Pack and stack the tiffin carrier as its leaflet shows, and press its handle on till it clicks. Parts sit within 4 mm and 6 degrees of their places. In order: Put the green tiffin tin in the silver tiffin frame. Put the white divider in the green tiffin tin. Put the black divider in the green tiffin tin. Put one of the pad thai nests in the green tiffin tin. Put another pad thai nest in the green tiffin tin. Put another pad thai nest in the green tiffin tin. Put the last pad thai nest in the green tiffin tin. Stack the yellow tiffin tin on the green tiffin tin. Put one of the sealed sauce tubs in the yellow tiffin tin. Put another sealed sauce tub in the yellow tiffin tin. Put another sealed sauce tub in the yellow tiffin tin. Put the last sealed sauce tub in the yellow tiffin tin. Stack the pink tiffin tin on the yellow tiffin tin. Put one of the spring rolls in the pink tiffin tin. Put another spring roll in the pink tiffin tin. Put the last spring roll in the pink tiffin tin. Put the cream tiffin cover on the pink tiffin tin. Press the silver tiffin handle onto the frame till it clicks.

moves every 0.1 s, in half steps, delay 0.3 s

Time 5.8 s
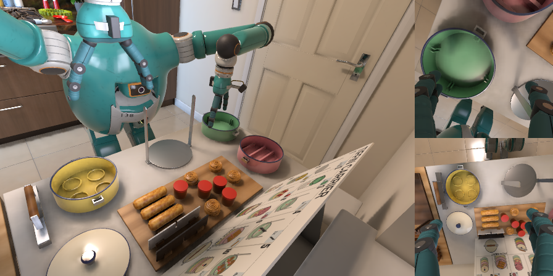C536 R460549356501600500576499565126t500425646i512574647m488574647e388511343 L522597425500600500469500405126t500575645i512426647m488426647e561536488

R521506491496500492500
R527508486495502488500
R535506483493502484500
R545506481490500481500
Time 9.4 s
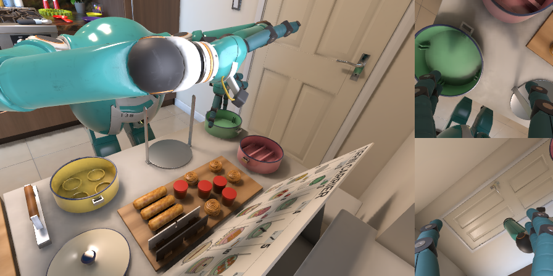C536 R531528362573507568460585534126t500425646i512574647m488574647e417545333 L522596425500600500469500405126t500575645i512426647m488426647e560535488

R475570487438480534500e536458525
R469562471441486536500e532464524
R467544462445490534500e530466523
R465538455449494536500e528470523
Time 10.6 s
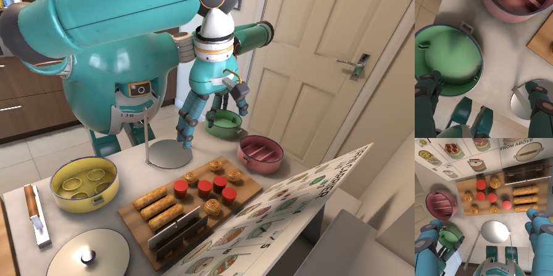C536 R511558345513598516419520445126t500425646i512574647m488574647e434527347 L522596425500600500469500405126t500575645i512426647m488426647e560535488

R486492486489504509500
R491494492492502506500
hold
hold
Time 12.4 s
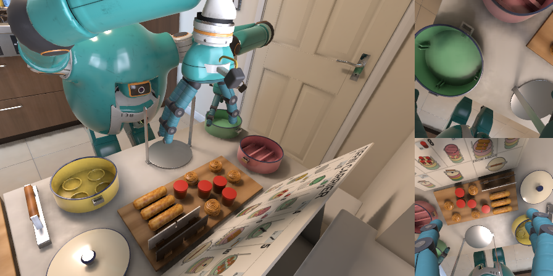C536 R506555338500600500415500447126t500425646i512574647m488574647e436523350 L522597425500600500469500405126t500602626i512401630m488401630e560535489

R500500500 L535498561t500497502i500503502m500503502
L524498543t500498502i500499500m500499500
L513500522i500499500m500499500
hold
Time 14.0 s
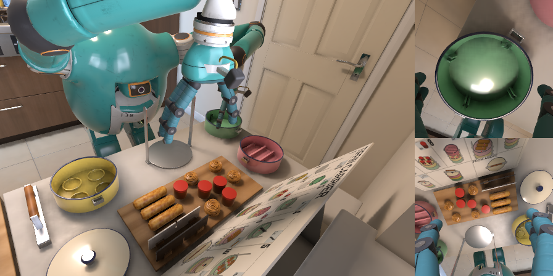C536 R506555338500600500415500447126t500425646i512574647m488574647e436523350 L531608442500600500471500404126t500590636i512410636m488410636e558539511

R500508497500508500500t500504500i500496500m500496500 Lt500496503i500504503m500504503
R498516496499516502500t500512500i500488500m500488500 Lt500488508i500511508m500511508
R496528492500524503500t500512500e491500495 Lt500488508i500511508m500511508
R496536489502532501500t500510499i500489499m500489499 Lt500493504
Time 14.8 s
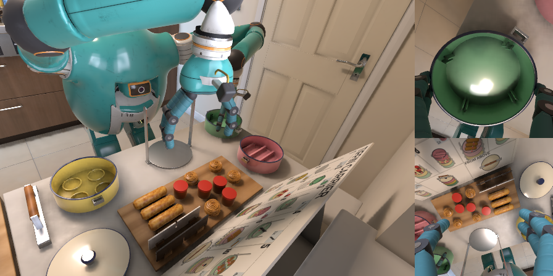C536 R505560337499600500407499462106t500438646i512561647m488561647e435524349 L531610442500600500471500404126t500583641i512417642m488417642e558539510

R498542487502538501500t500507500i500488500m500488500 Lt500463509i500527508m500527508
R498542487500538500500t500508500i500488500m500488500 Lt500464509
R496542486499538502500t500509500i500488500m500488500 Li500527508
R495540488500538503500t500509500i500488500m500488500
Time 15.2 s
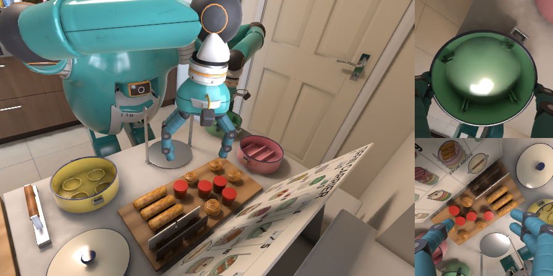C536 R504569334497600500401497490085t500445646i512547647m488547647e434528346 L531610442500600500471500404126t500581641i512419642m488419642e558539510

R495540488500538503500t500509500i500488500m500488500 L502494501
R496542486502538501500t500509500i500488500m500488500 L500482500500502500500
R496542486502538501500t500512500i500487500m500487500 L500468497500508500500
R495542488502538501500t500512500i500488500m500488500 L498454496500516500500
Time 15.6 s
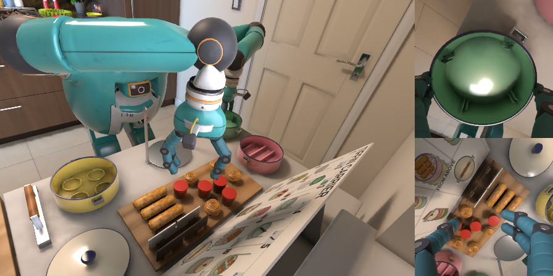C536 R503578331496600501402496518061t500455646i512533647m488533647e433532344 L531610442500600500471500404126t500581642i512419642m488419642e558539511

R495540488499538502500t500512500i500494500m500494500 L496436492500526500500
R495540488500538503500t500513500i500496500m500496500 L496424489500532500500e495476490
R498538487502536501500t500513500 L496418483501536498500
R496536489502534501500t500508498i500492498m500492498 L494418479501536498500
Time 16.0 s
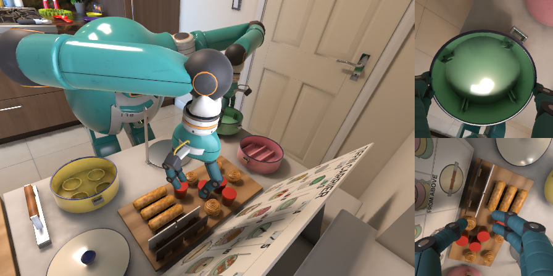C536 R502587328495600503411494545034t500468646i512519647m488519647e432536342 L531604442500600500465500406126t500581642i512419642m488419642e557538511

R498530490500526500500t500503500i500499500m500499500 L491420474500536500500
R498520493500518500500t500502500 L489422470500536500500
L487426463500536500500
L484430457500536500500e501474440
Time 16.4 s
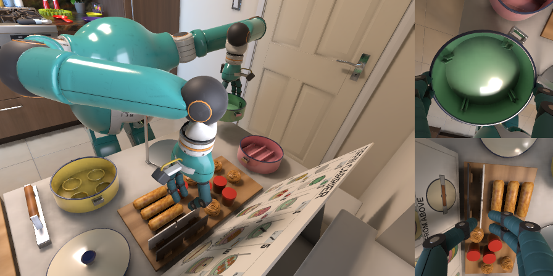C536 R502595326495600505426493567014t500482646i512514647m488514647e432540341 L530588439500600500443500418126t500581642i512419642m488419642e557533508

R500500500i500501500m500501500e499492502 L480434452500536500500e499474433
L476438448500536500500e495474428
L470444446500536500500e492476425
L465448445500536500500e488476424
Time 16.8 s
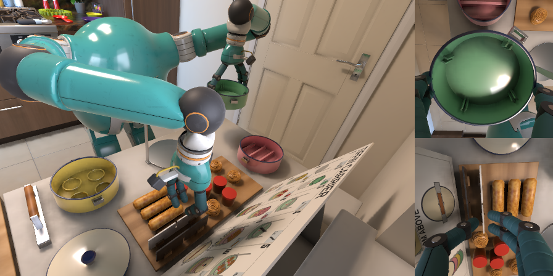C536 R501598325495600505432493573013t500484646i512514647m488514647e432541340 L527572431500600500423500437126t500581642i512419642m488419642e558529497

L459452447500536500500e484476423
L452458449500536500500e479476425
L443468449500536500500e474474431
L438476450498536499500e465466436
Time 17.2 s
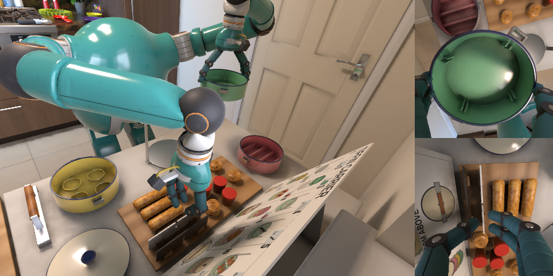C536 R501598325495600505432493573013t500484646i512514647m488514647e432540341 L521560419500600500408500460126t500581642i512419642m488419642e556523481

L433484452498536499500e464470438
L431492455500536500500e465482433
L430504456500536500500e467494433
L431514460500536500500i500528508e468500436
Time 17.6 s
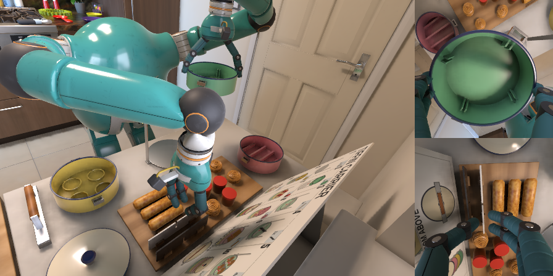C536 R501598325495600505432493573013t500484646i512514647m488514647e432540341 L512553410500600500402500483126t500581642i512419642m488419642e550517466

L435524466499534502500e471506444
L441530471499532502500e475508452
L456528481500524500500
L472520490500516500500
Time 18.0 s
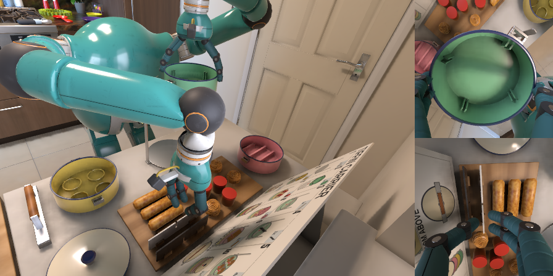C536 R501598325495600505432493573013t500484646i512514647m488514647e432540341 L495553399500600501401500513126t500581642i512419642m488419642e543515451

L487510497500508500500
hold
L500498500499500502500
hold
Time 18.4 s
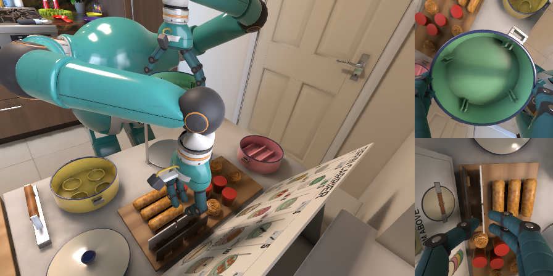C536 R501598325495600505432493573013t500484646i512514647m488514647e432540341 L485559394500600501405500531126t500581642i512419642m488419642e538517443

R500502500 L500502500
R500516500 L498516499
R500534503500502500500 L498532499
R500544503 L500540497500500503500
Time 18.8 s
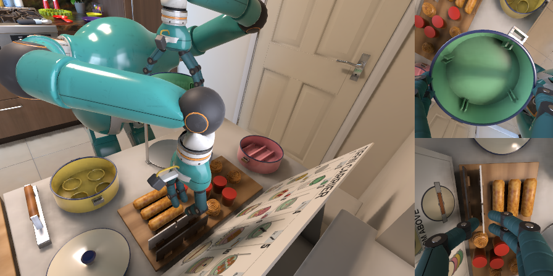C536 R501598325495600505432493573013t500484646i512514647m488514647e432540341 L485559394500600500405500532126t500581642i512419642m488419642e538517443

R499546504 L500542497
R499538504 L500546500
R499526502 L499554502
R500512500 L500570500
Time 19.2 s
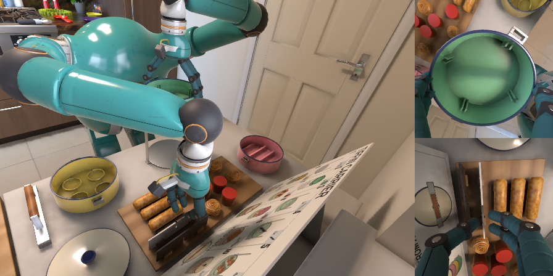C536 R501603325495600505433493573013t500484646i512514647m488514647e432543340 L484565394499600500405499532126t500581642i512419642m488419642e540520442

R500504500 L500584500e512538492
L500590500e511540491
L500590500e509544489
L500586500e508540491
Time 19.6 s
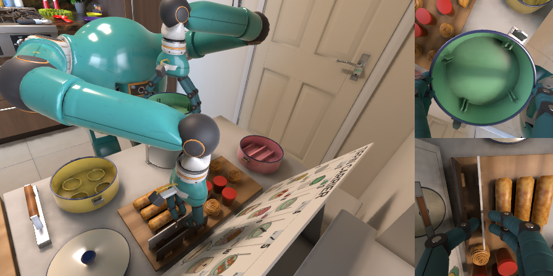C536 R501609326495600505433493574013t500484646i512514647m488514647e431546339 L484578394498600500405498532126t500581642i512419642m488419642e542527441

L502578501
L500556500t500465508i500529508m500528508
L500540500
L500526500
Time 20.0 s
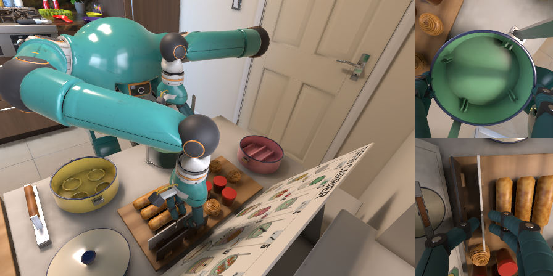C536 R501610326495600505433493574013t500484646i512514647m488514647e431546339 L484597394498600501405498532126t500581642i512419642m488419642e544536438

L500520500
L500510500t500467509i500527508m500525508
Lt500470509i500524508m500523508
Lt500472508i500522507m500521507
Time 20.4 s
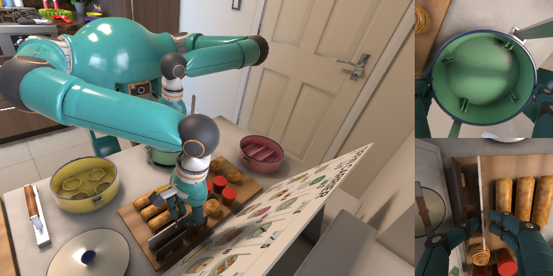C536 R501609326495600505433493574013t500484646i512514647m488514647e431546339 L484607394498600500405498532126t500581641i512420642m488420642e545541437

Lt500474508i500521507m500520507
Rt500504500i500495500m500495500 L500500500t500481507i500515506m500514506
Rt500505500 Lt500494503i500505502m500505502
Rt500505500i500494500m500494500 Lt500501500i500499500m500499500
Rt500505500i500494500m500494500 Lt500502500i500498499m500498499
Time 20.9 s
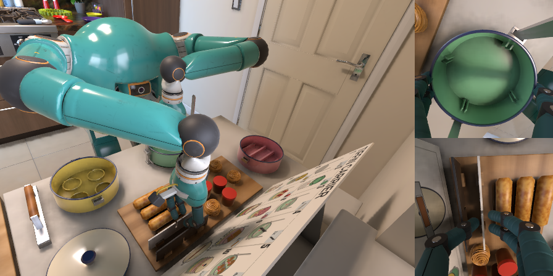C536 R501609326495600505433493574013t500484646i512514647m488514647e431546339 L484609394499600500405499532126t500582641i512420642m488420642e545542437

Rt500505500i500494500m500494500 L500498500t500502499i500497498m500497498
Rt500503500 L500486500t500502498i500496497m500496497
Rt500512494i500491495m500491495 L502472501t500512490i500487492m500487492
Rt500524485i500482489m500482489 L510454498t500509493i500490493m500490493
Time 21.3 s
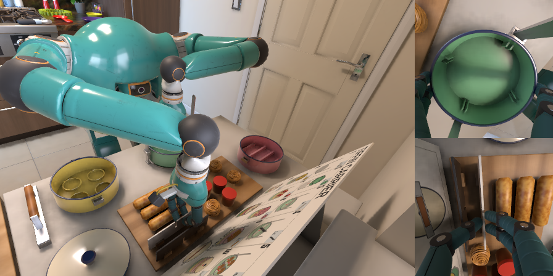C536 R501609326495600505433493574001t500490646i512508647m488508647e431546339 L484609394499600500405499532126t500585640i512417641m488417641e545542437

Rt500532477i500475484m500475484 L522444492500498500500t500505496i500495496m500495496
Rt500530479 L544444485500494500500t500499501i500502501m500502501
Rt500530480 L566450480501492498500
R500492500 L589462475501492498500
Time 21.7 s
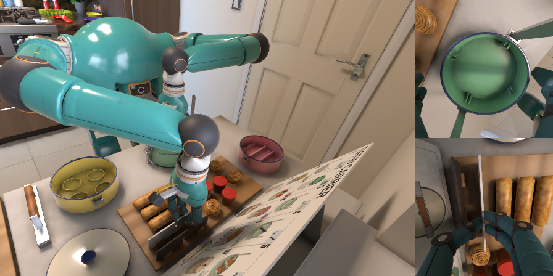C536 R501609326495600505433493574000t500492645i512506646m488506646e431546339 L486601393498600500405498532126t500594633i512407634m488407635e545539438

R500480503 L601474470498492499500e522492539
R501464511 L607484470498490499500
R501450524 L608488468500490497500
R500444547 L608494468501490498500
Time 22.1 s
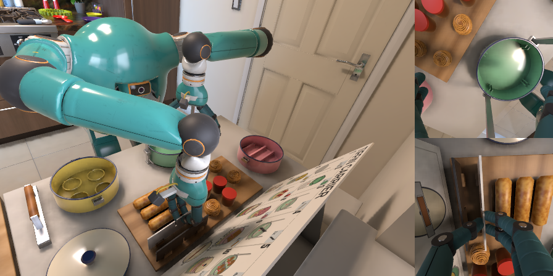C536 R501608326495600505433493574000t500493644i512506646m488506646e431545339 L501592389499600500404499527126t500592634i512409636m488410636e549536445

R500446571 L608498468500490497500
R498456592502502501500 L604500470500490497500
R497464602 L596502473498492499500
R495472608 L575502479498494499500
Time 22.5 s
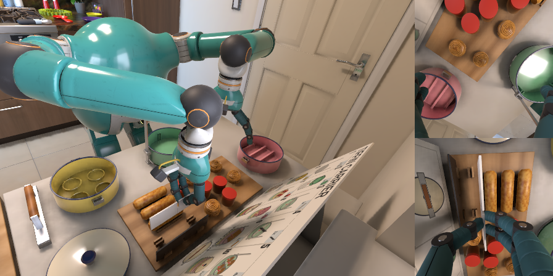C536 R501598333495600505433493574000t500493644i512506646m488506646e430540340 L524590382499600500402499520126t500592634i512410636m488410636e552537450

R494480610503500500500e504472511 L551500486500496497500
R490486612 L525498492500498497500
R487492612503502500500
R481500609
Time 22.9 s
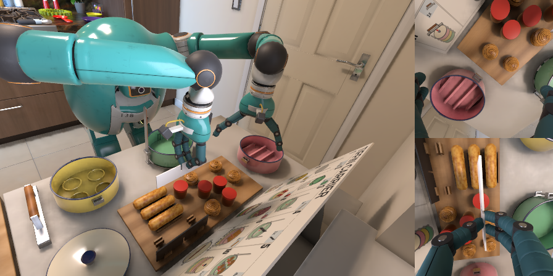C536 R500591355495600505433493574000t500493644i512506646m488506646e429534341 L543590377499600500401499514126t500592634i512410636m488410636e553539451

R474506606
R464514598502500501500
R458520587
R461518564502502501500e503492505
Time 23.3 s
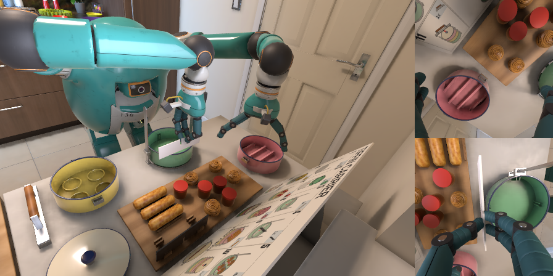C536 R496590379495600506434493575000t500493644i512506646m488506646e431529344 L545590377500600500401500514126t500592634i512410636m488410636e553539450

R472514539e500494503
R486508520e499494502
hold
hold
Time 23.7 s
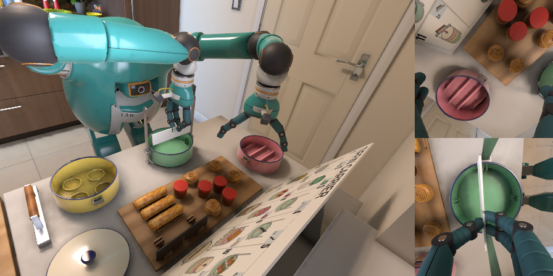C536 R489593394495600506434492575000t500493644i512506646m488506646e433527346 L545590377500600500401500514126t500592634i512410636m488410636e553539450

R500500500502500501500
hold
R501500498
R501506498503500503500
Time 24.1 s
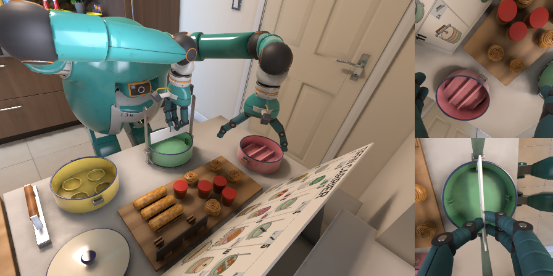C536 R487595397494600506435492575000t500493644i512506646m488506646e433526346 L545590377500600500401500514126t500592634i512410636m488410636e553539450

R501512498505500507500
R501518498
R501522498502500504500
R500524500
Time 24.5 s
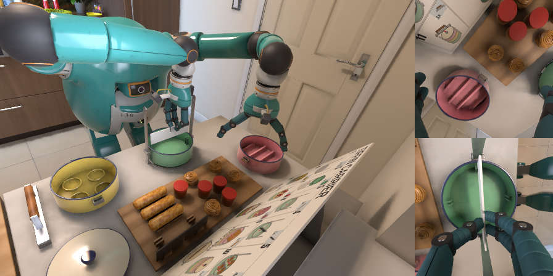C536 R487595397493599508435489575000t500493644i512506646m488506646e433527346 L545590377500600500401500514126t500592634i512410636m488410636e553539450

R500522500
R500514500
hold
hold
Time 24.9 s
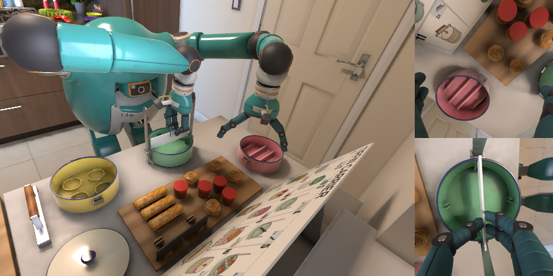C536 R487600396490599509435486575000t500493644i512506646m488506646e435530345 L545590377500600500401500514126t500592634i512410636m488410636e553539450

hold
R500502500
R500504500
R499508502
R499508502
hold
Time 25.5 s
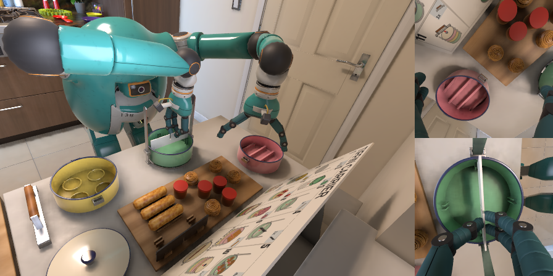C536 R487601396490599509435487575000t500493644i512506646m488506646e435531345 L545590377500600500401500514126t500592634i512410636m488410636e553539450

hold
hold
R501508498
R501516498498500499500
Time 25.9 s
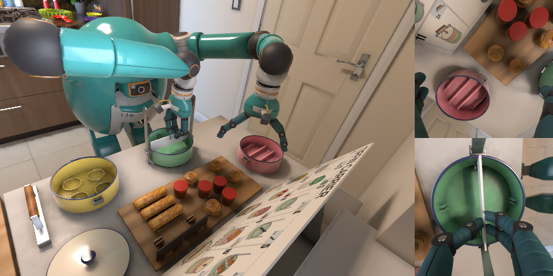C536 R487603396490599509435487575000t500493644i512506646m488506646e435532345 L545590377500600500401500514126t500592634i512410636m488410636e553539450

R500522500
R500524500
R498522499
R498516499
hold
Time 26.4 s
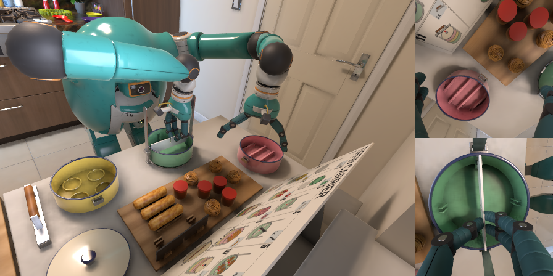C536 R487605396491599509435487575000t500493644i512506646m488506646e436533345 L545590377500600500401500514126t500592634i512410636m488410636e553539450

hold
R502504501
R502506501
R502506501502500501500
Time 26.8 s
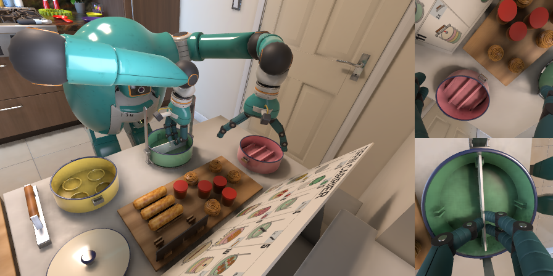C536 R487609396491599509435487575000t500493644i512506646m488506646e436535345 L545590377500600500401500514126t500592634i512410636m488410636e553539450

L501502498
hold
hold
Rt500523487i500480490m500480490 Lt500495503i500504503m500505503
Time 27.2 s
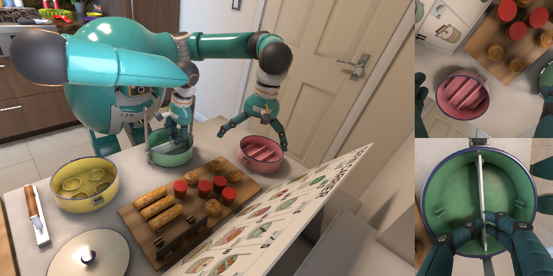C536 R487609396491599509435487575000t500493644i512506646m488506646e436535345 L545590377500600500401500514126t500592634i512410636m488410636e553539450

Rt500508496i500493497m500493497 Lt500488508i500512508m500513508
Rt500499500i500501500m500501500 Lt500488508i500512508m500512508
R500504500t500498500i500502500m500502500 Lt500490507i500512508m500511507
R500492500t500497500i500503500m500503500 Lt500490505i500512505m500510505
R500476497t500496500i500504500m500504500 Lt500491503i500513503m500511503
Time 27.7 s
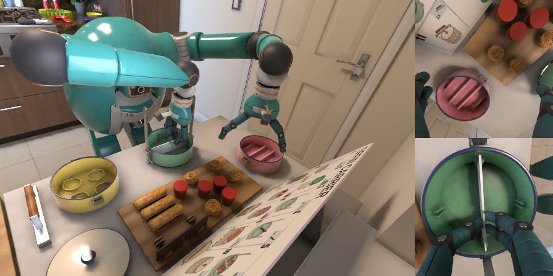C536 R487609396490599509435487575000t500492645i512507646m488507646e436535345 L545590376500600500401500514126t500585639i512416641m488417641e553539450

R503458484t500493500i500507500m500507500 Lt500491501i500512501m500511501
R504450467498500499500 Lt500495500i500511500m500512500
R508452444 Lt500496500i500511500m500511500
R509460424498498499500 L500500500t500491500i500511500m500511500
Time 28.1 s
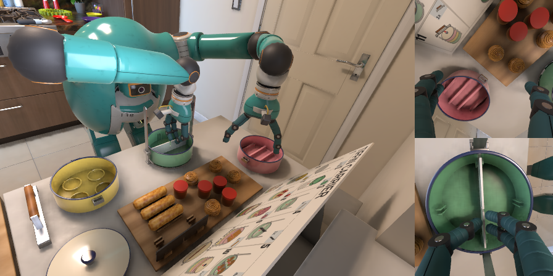C536 R488606396490599509435487575006t500488645i512511646m488511646e436534345 L545590376500600500401500514125t500573646i512432647m488430647e553539450

R511472407498498499500t500500501 Lt500490500i500511500m500512500
R511484397 Lt500490500i500511500m500511500
R512494393498500499500 Lt500492500i500511500m500511500
R514500394497498497500e481508489 Lt500492500i500511500m500512500
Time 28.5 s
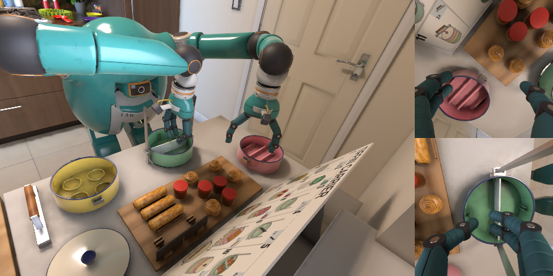C536 R489596383491599508434488574016t500483645i512516647m488516647e430531342 L545590376500600500401500514102t500564646i512445647m488444647e553539450

R514504394e488508493 Lt500491500i500511500m500512500
R512504393 Lt500491500i500512500m500512500
R512506393497500497500 Lt500490500i500505500m500505500
R512508393 Lt500490500i500505500m500505500
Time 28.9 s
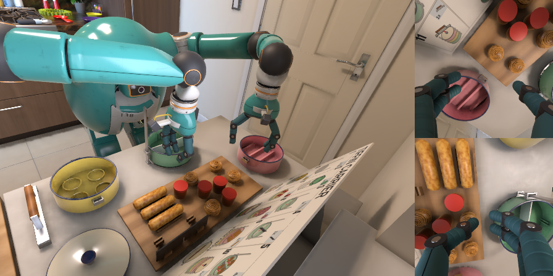C536 R492595360493599508434489574015t500483646i512516647m488516647e424533339 L545590376500600500401500514078t500553646i512458647m488458647e553539450

R512510393496498499500 Lt500491500i500504500m500504500
R512508395 Lt500489500
R513508401 Lt500492499i500508499m500507499
R512506408497498497500 Lt500498500i500501500m500501500
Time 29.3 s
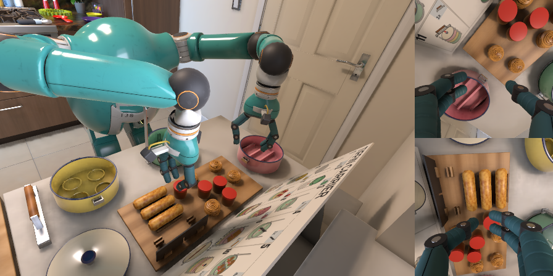C536 R495596340494600507433490574015t500483646i512516647m488516647e423536338 L545590376500600500401500514060t500543646i512466647m488466647e553539450

R509504427 Lt500494499i500504499m500504499
R506504453 Lt500498500i500498500m500498500
R504502477 Li500498500
hold
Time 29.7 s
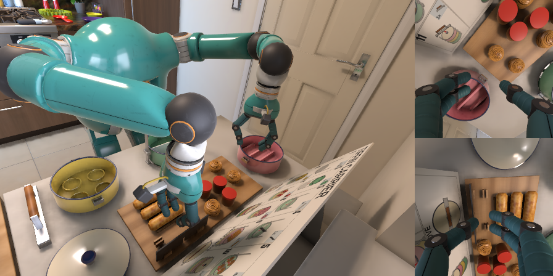C536 R498597316495600506432492573015t500483646i512516647m488516647e430541340 L545590376500600500401500514045t500534645i512472647m488471646e553539450

hold
hold
R502516501
R500534503
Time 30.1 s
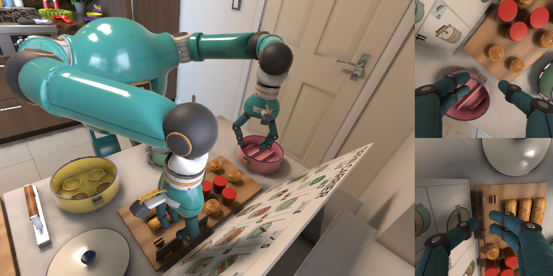C536 R498598312495600505432493573015t500483646i512516647m488516647e434543341 L545590376500600500401500514044t500531645i512470647m488470646e553539450

R499544502
R499544502
R497536503
R497526503
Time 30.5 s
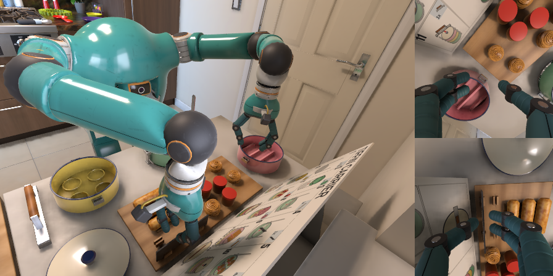C536 R498602312495600505432493573015t500483646i512516647m488516647e433544341 L545590376500600500401500514044t500531645i512470647m488470646e553539450

R499514502
hold
hold
Rt500505500i500496500m500496500 Lt500497500i500503500m500503500
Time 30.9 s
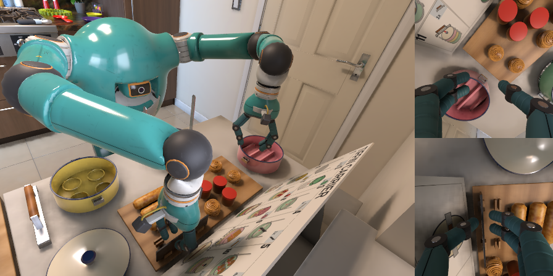C536 R498609313495600505432493573015t500483646i512516647m488516647e432548339 L545590376500600500401500514044t500531645i512470647m488470646e553539450

Rt500506500i500495500m500495500 Lt500494499i500505499m500505499
Rt500506500i500495500m500495500 Lt500498500i500503500m500503500
Rt500506500i500495500m500495500 Lt500493498i500506499m500506499
Rt500506500i500495500m500495500 Lt500501501i500500501m500500501
Ri500495500m500495500
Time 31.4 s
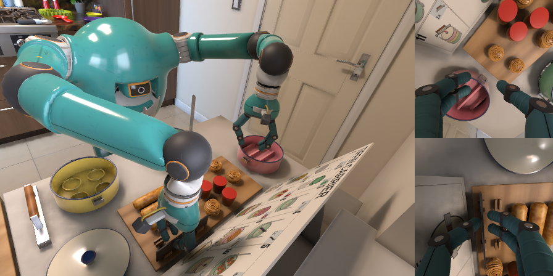C536 R498609313495600505432493573007t500488646i512513647m488513647e432548339 L545590376500600500401500514037t500527645i512473646m488473646e553539450

Rt500500499i500499500m500495500 Lt500503501
Rt500513493i500491496m500491496
Rt500526484i500481490m500482490 Li500499500
R501500498500502500500t500534477i500475485m500476485
